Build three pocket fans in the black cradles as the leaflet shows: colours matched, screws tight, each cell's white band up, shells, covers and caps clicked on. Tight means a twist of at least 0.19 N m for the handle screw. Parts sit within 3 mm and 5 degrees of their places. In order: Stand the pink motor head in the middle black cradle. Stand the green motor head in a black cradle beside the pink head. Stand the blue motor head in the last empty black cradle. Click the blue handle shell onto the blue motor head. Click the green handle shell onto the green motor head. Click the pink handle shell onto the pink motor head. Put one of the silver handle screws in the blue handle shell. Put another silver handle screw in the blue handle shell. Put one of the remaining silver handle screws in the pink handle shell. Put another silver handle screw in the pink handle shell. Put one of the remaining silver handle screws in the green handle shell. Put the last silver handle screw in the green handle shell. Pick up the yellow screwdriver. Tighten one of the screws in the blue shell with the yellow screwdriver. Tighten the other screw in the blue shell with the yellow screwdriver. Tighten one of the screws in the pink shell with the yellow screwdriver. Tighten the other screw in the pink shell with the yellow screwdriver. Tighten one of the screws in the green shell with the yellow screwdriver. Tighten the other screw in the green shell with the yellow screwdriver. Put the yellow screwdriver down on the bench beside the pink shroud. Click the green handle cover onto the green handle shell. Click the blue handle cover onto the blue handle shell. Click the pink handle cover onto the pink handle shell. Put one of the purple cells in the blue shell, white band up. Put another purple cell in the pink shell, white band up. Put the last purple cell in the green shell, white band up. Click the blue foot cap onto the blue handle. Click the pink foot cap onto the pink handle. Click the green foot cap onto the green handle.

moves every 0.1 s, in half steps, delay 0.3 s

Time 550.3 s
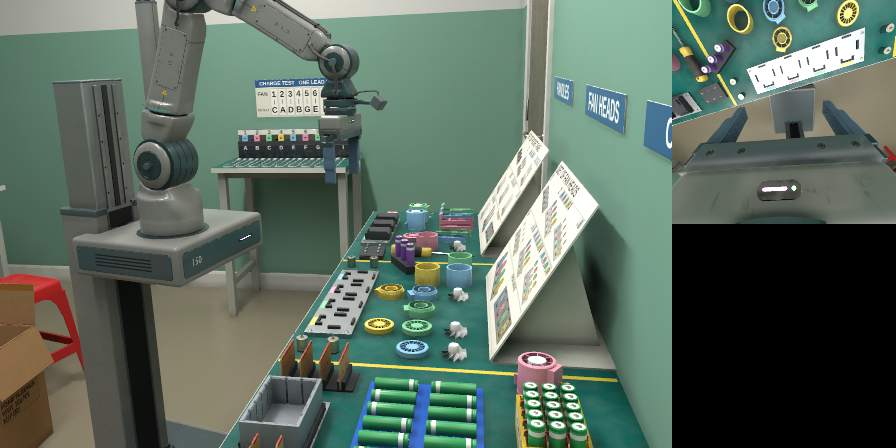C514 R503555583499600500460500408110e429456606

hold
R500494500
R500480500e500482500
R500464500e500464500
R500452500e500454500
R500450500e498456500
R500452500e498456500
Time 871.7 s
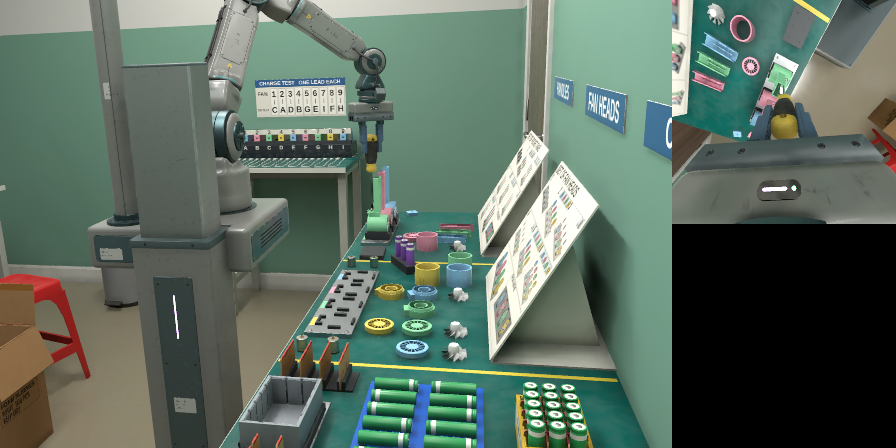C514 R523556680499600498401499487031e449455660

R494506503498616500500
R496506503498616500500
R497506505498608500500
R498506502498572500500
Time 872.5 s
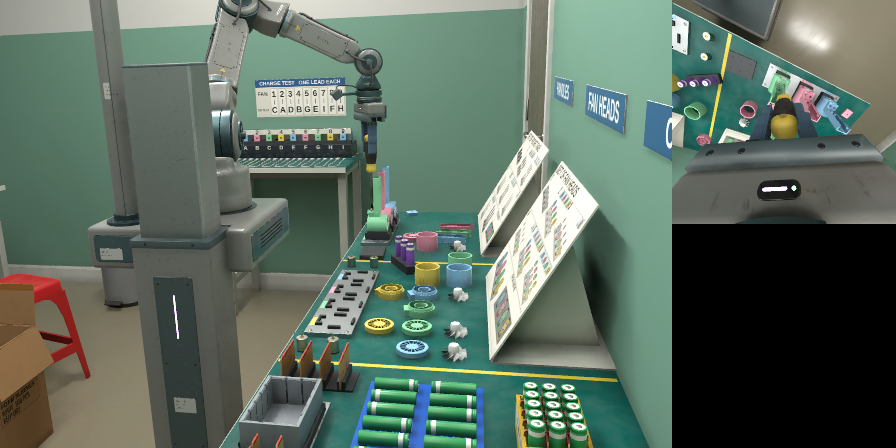C514 R522556681499600500473500596031e441464673

R498496500
R500490500500494500500
R500488498500454500500
R501492496500408500500
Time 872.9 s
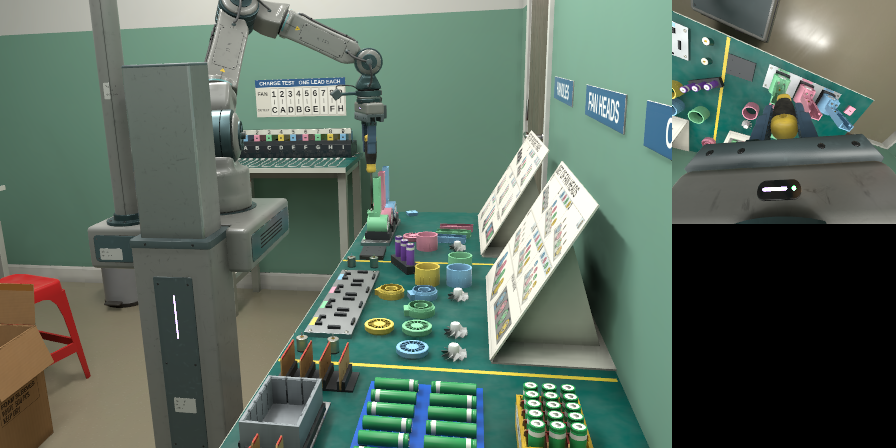C514 R522556681499600500473500596031e441464673

R503496495500386500500
R506498497500380500500
R506500499500380500500
R504500499500380502500
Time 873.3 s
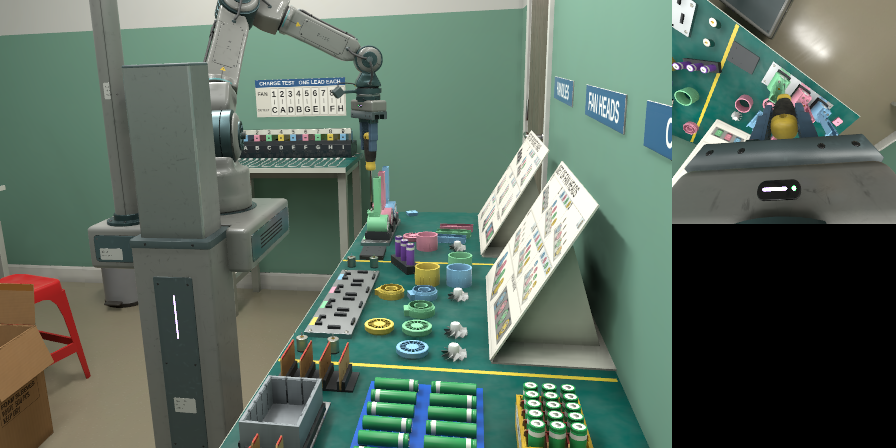C514 R522554680499600499435500576031e444459666

R504500499500380502500
R506500501502380500500
R504498501502380500500
R503498504500380500500
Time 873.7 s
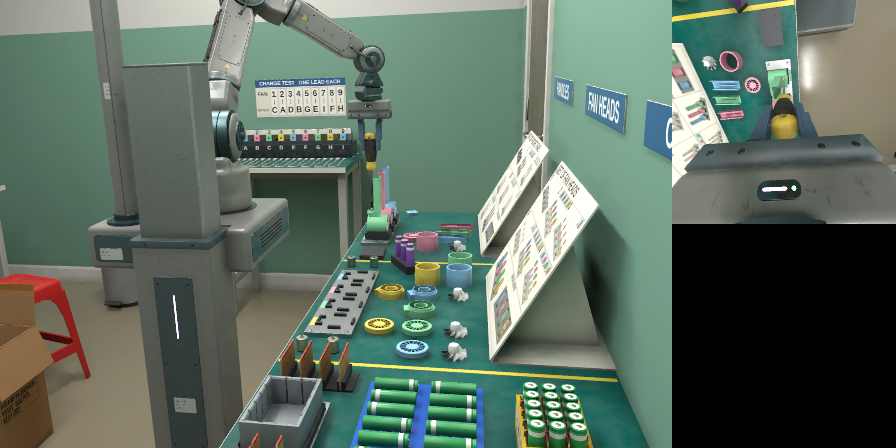C514 R523554680499600498400499500031e450454658

R503500504500380500500
R503500504500378500500
R501500504500378500500
R501500504500380500500
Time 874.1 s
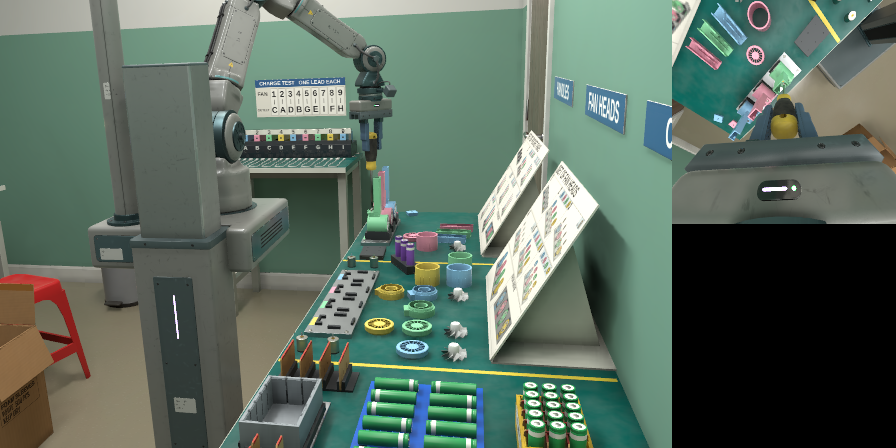C514 R524554681500600498436499423031e454451651

R499500504500380500500
R499500504500380502500
R497498505500380500500
R497500505500380500500
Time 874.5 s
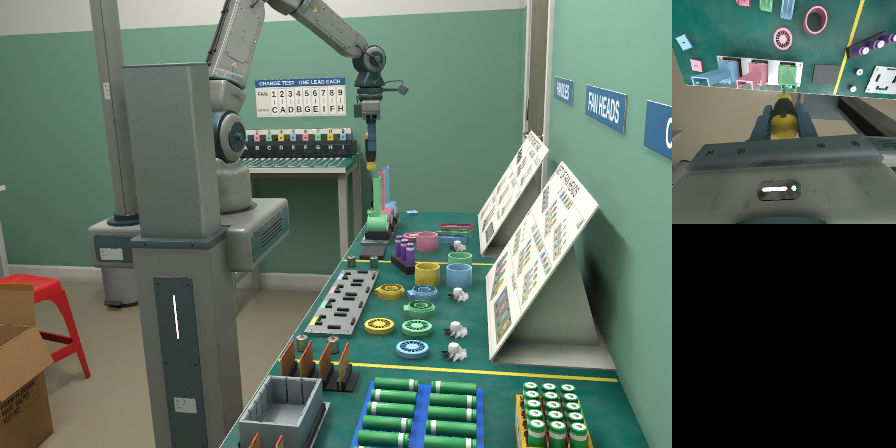C514 R524555681501600499518499402031e458449646

R496500503500378500500
R496500501500380500500
R496500499500380500500
R494498499500380500500
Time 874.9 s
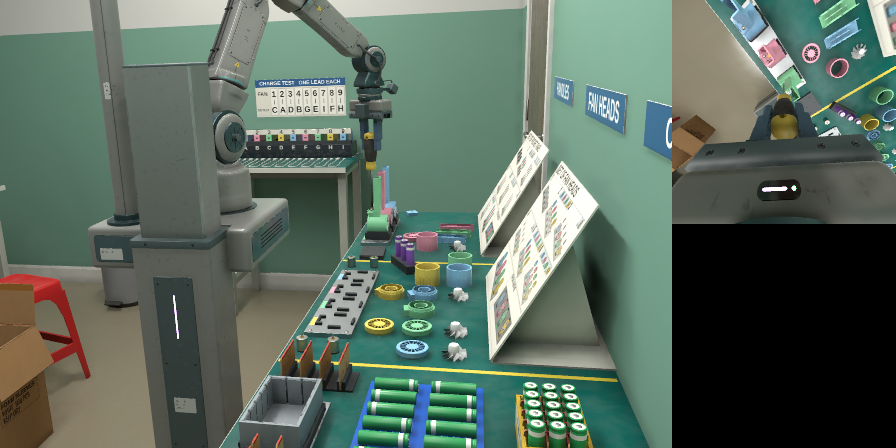C514 R523555682501600500587499450031e461448641

R496500499500378500500
R496500499500380500500e509500489
R497500496500380500500
R495500497500380500500
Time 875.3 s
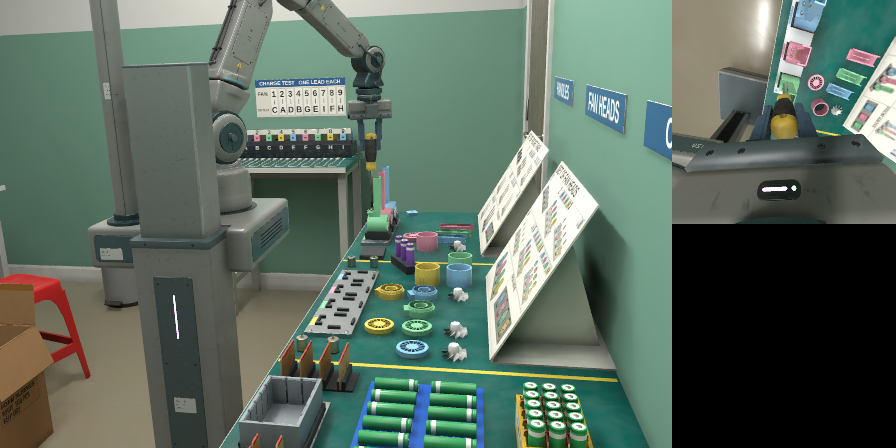C514 R522555682500600500594500535031e464448637

R497500494500378500500
R499500494500378500500
R501498496500380500500
R501500496500388500500
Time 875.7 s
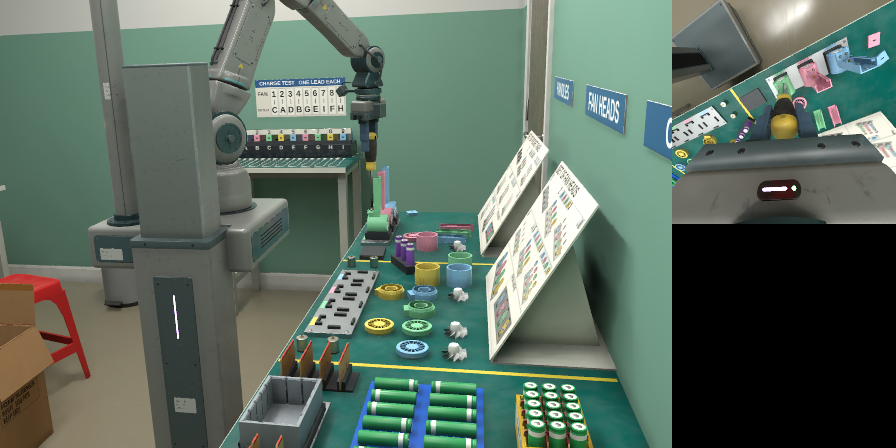C514 R521555682499600500534501594031e466448634

R502506498500428502500
R500512498
R500510500500512500500
R498506500500538500500
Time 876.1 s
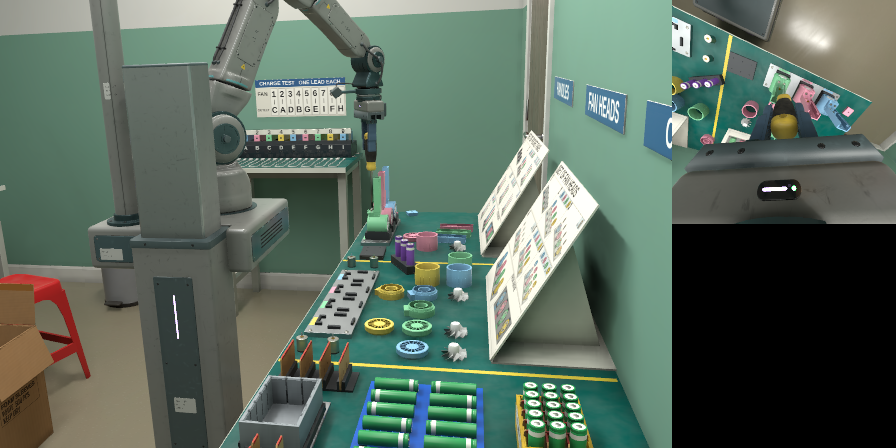C514 R522555681499600499454501589031e469448631

R498506502500574500500
R499506504500602500500
R501506504498618500500
R501506506498622500500
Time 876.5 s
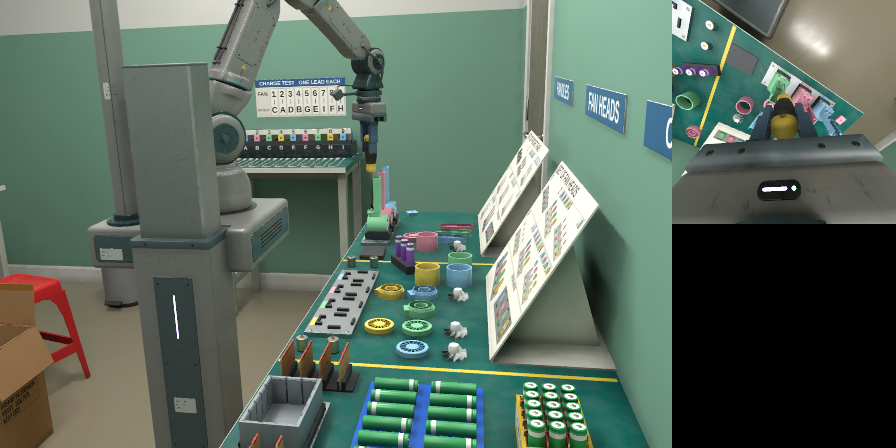C514 R522556681499600500466500594031e468448632

R503506504500622500500
R503506504500622500500
R503506504500622500500
R505506503500622500500
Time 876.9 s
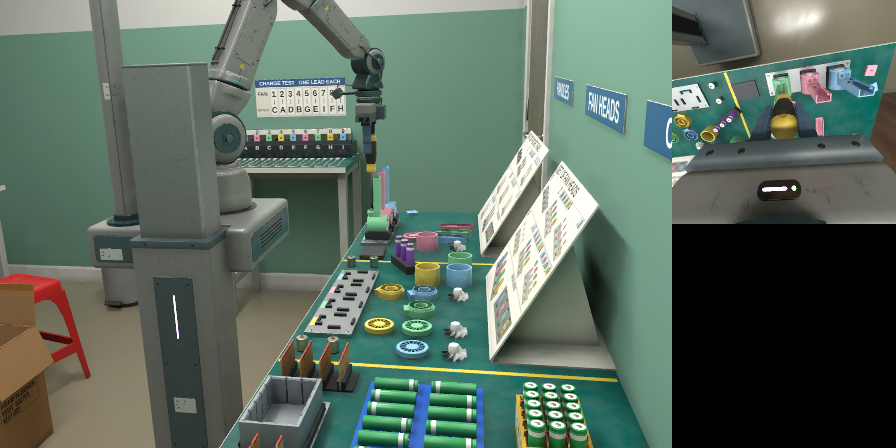C514 R522556682499600500546500589031e465448636

R504506501500622500500
R504506499500622500500
R504506499500622500500
R504506499500622500500e484506531
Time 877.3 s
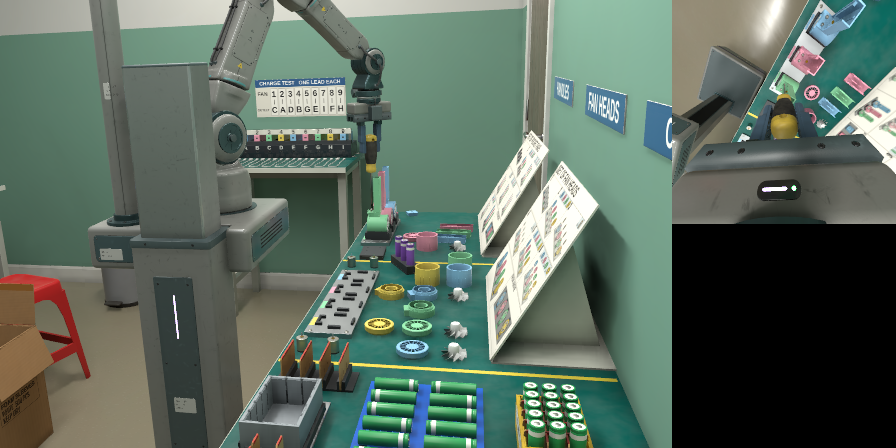C514 R522556682500600501597500524031e463448640

R504506497500622500500
R504506497500622500500
R503506495500622500500
R501506496500622500500
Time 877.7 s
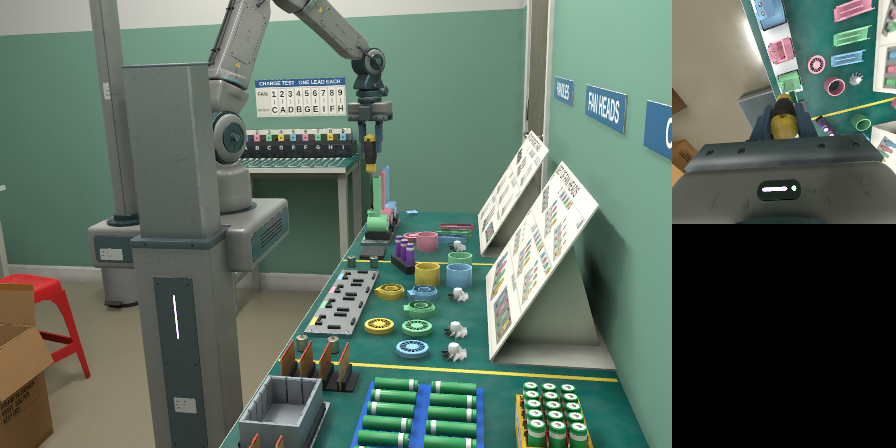C514 R523556682501600500582499443031e460449645

R501506496500622500500
R499506496500622500500
R499506496500622500500
R497506496500620500500
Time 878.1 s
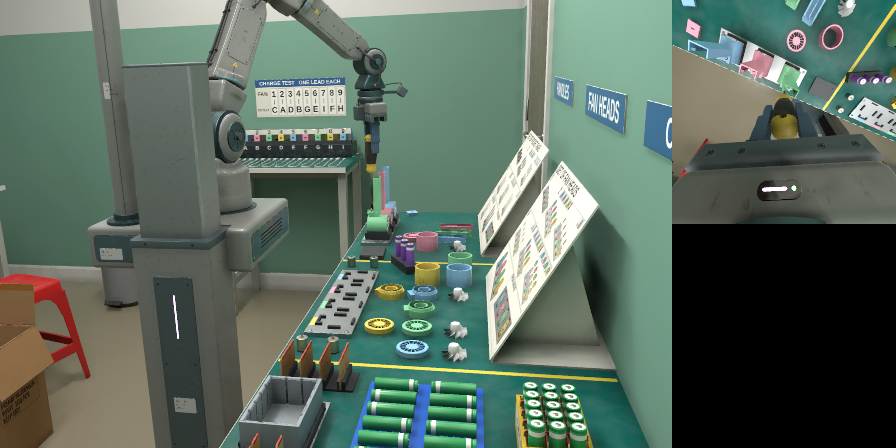C514 R524556681501600499510499401031e457450649

R495506497498622500500e475518538
R495506497498622500500
R494506499498622500500
R494506499498622500500
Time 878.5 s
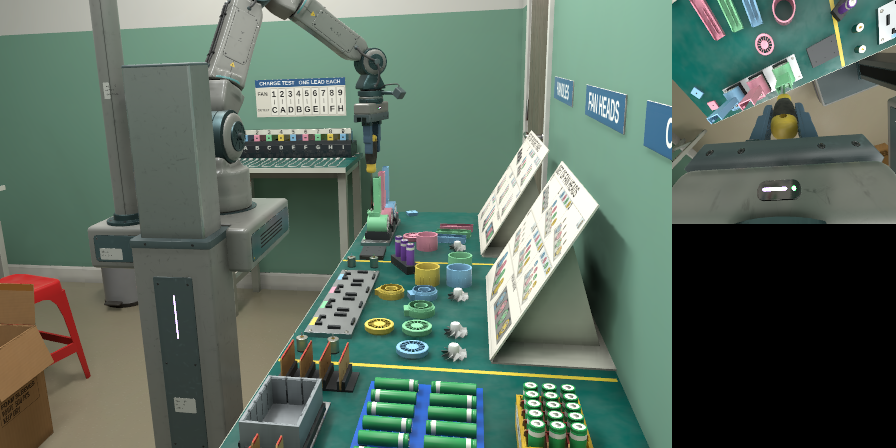C514 R524556680500600498432499426031e453453655

R494506499498622500500
R494506501498622500500
R494506501498622500500
R494506503498622500500e471538553
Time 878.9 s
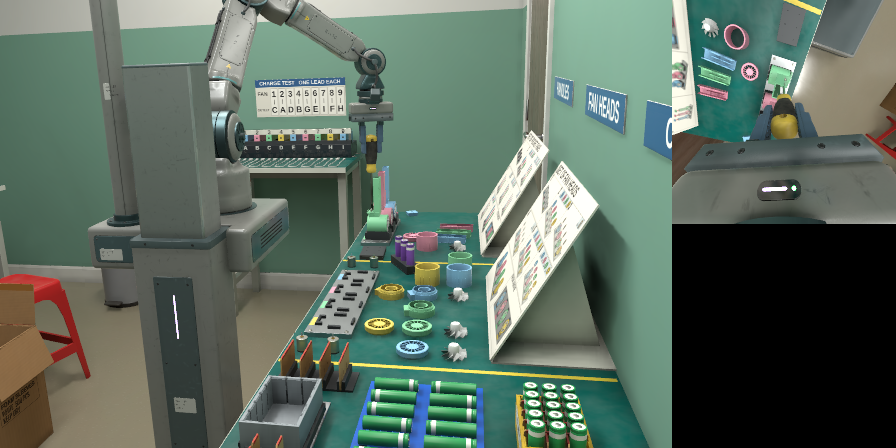C514 R523556680499600498400499503031e448457662

R494506503498622500500
R497506505498614500500
R499506504498574500500
R498506502498530500500
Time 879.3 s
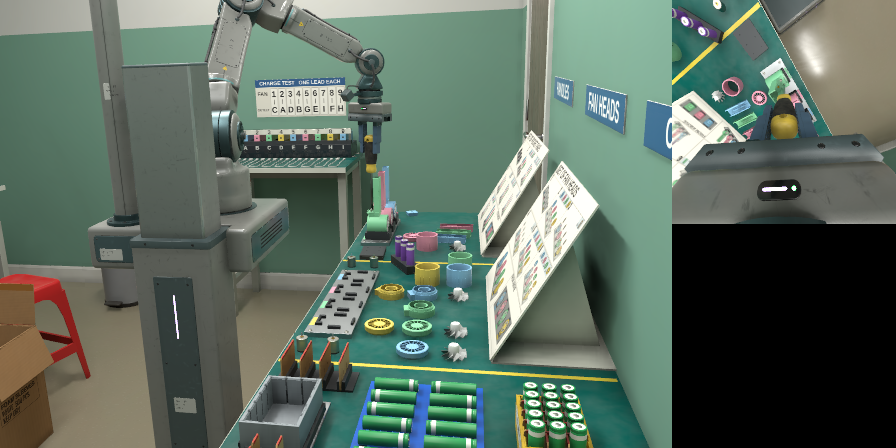C514 R522556680498600500437499578031e442463672

hold
hold
R500496500
R500490500498496500500
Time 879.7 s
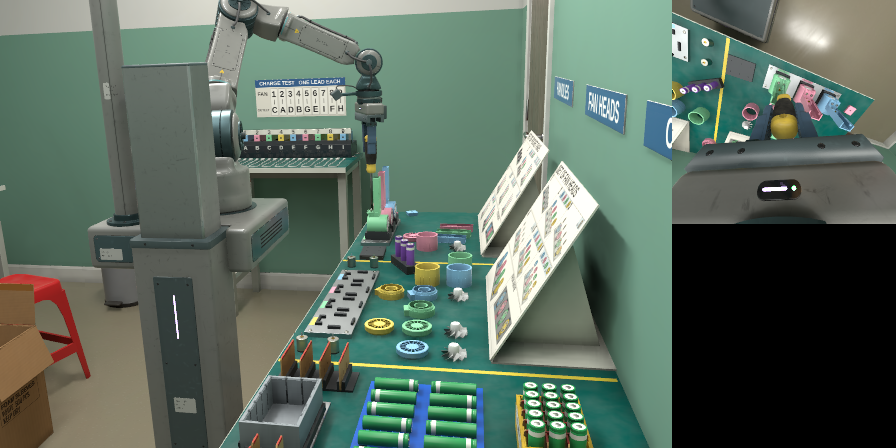C514 R522556681498600500474500597031e440466675

R502488498500454500500
R501492496500408502500
R503496495502384502500
R504500497502380500500
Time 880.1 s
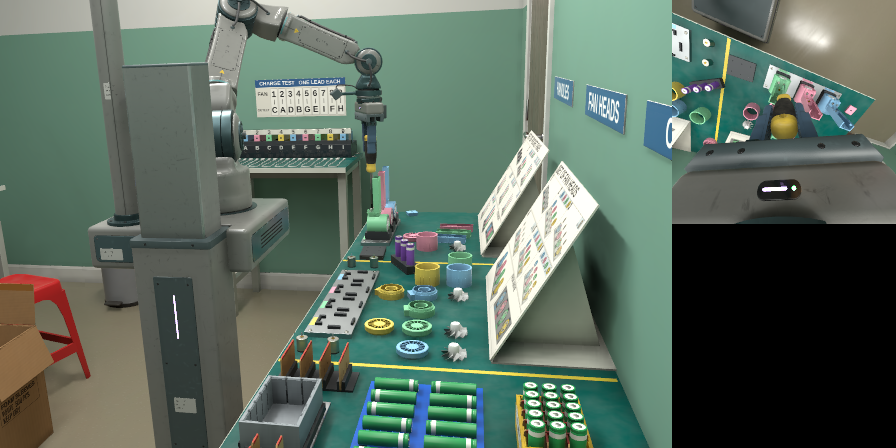C514 R522555681499600499470501595031e441465673

R504500497502380500500
R504498499500380500500
R506498501500380500500
R504500501500380500500
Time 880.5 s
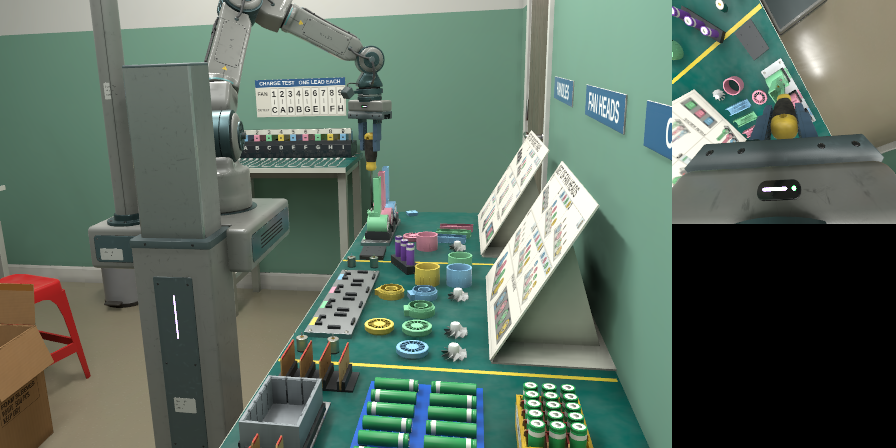C514 R522555680499600498410499543031e446457664

R504500501502380500500
R504498501502380500500
R505498503500380500500
R503500504500380500500
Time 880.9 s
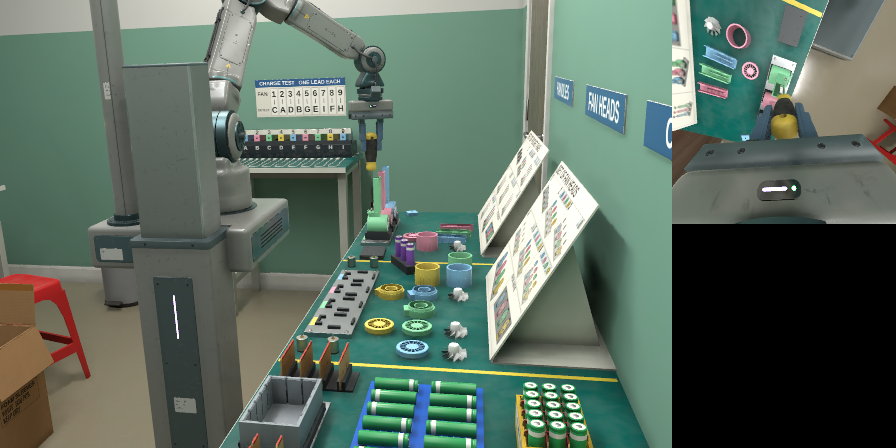C514 R523555680500600498409499459031e451453656

R501500506500380500500
R499500504500378500500
R499500504500378500500
R499500504500380500500
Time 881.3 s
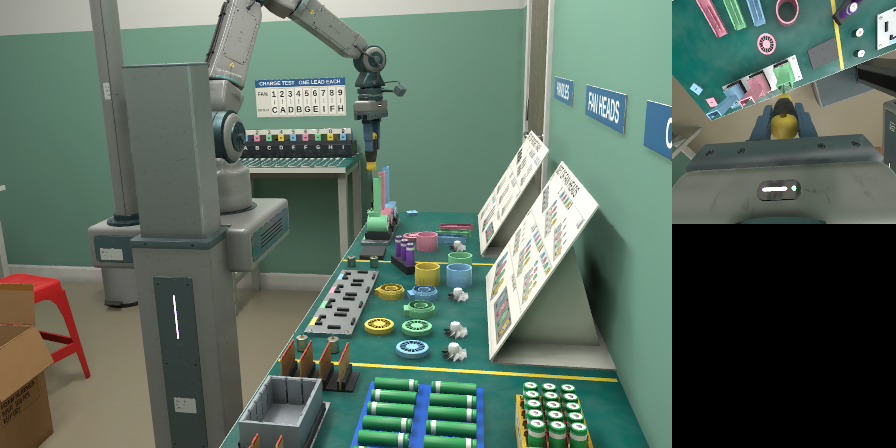C514 R524555681501600499473499404031e455450650

R499500504500380500500
R496498503500380500500
R494500501500380500500
R494500501500380500500
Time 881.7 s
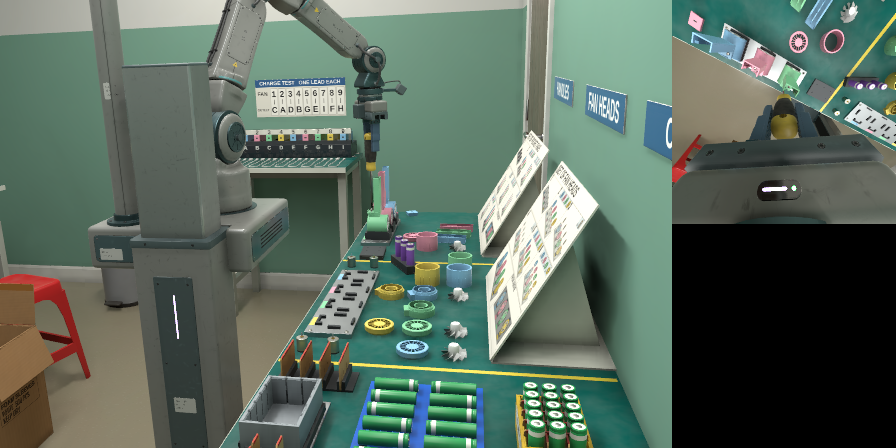C514 R524555682501600500557499418031e459449644

R496500501500378500500
R496500501500378500500
R496500499500380500500
R495500497500380500500
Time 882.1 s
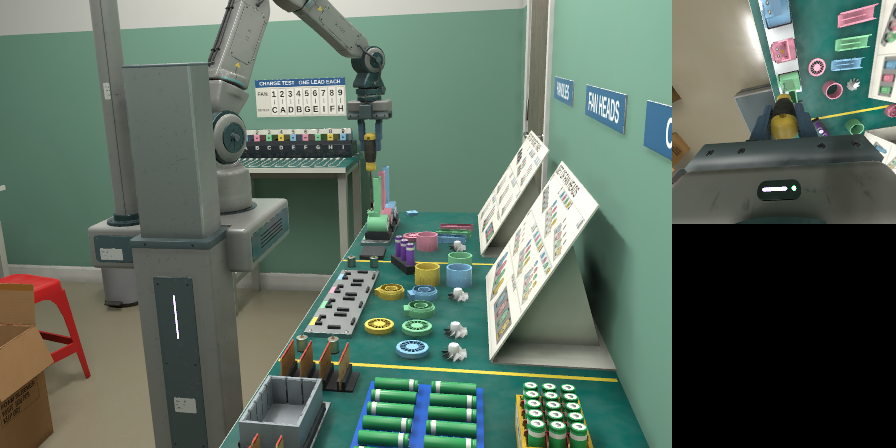C514 R523555682500600501600500490031e462448640

R495500497500380500500
R497500496500380500500
R499498496500380500500e509500489
R499498494500380500500
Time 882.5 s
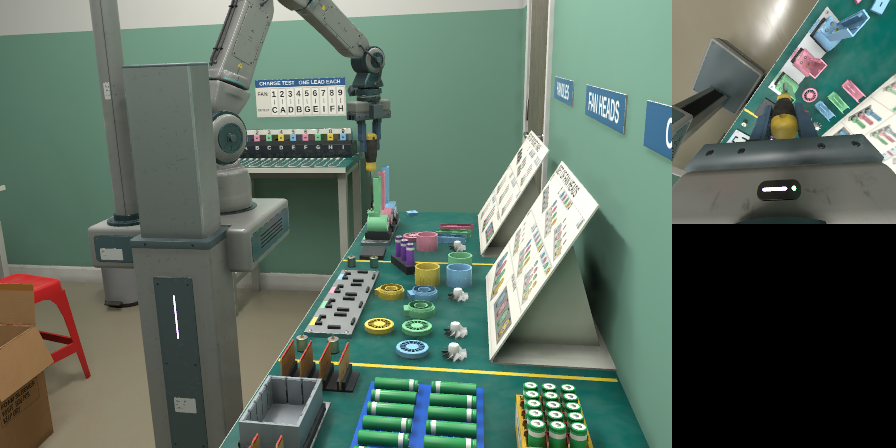C514 R522555682499600500571500570031e465448636

R499500494500378500500
R501502496500386500500
R502506498500428500500
R500510500
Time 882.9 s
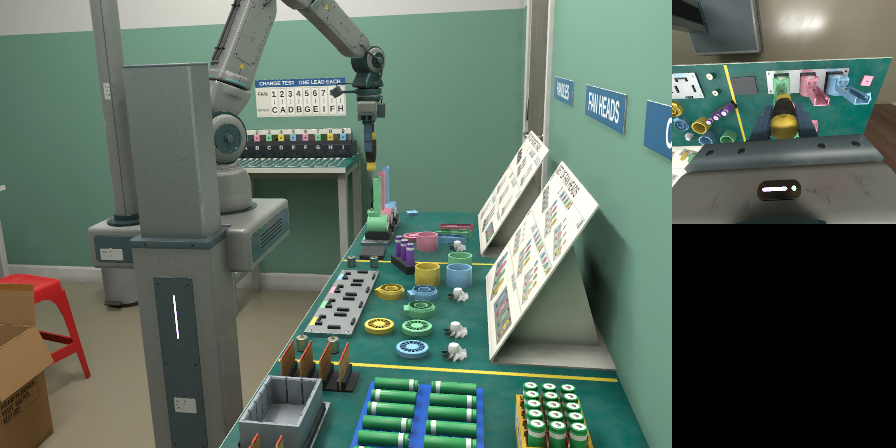C514 R521555681499600499492500600031e467448633

R500510500500512500500
R500506500500538500500
R500506502500574500500
R499504504500604500500
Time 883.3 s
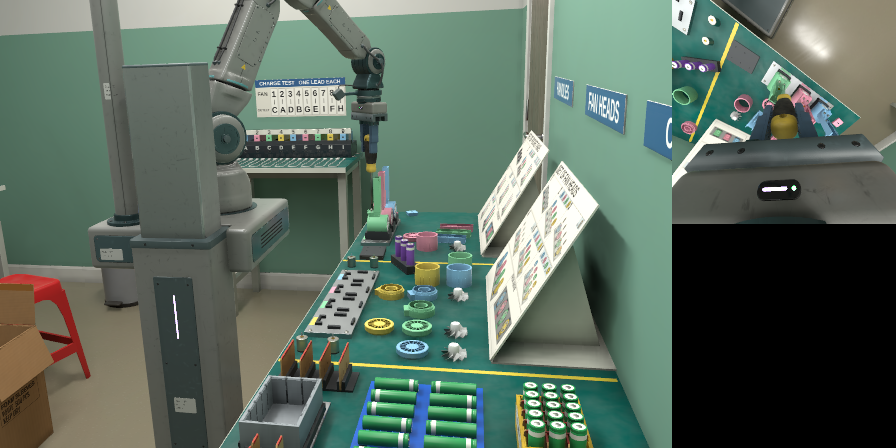C514 R522556681499600499452500588031e468448632

R499504504498618500500
R501504504498620500500
R503504504500622500500
R503504504500622500500
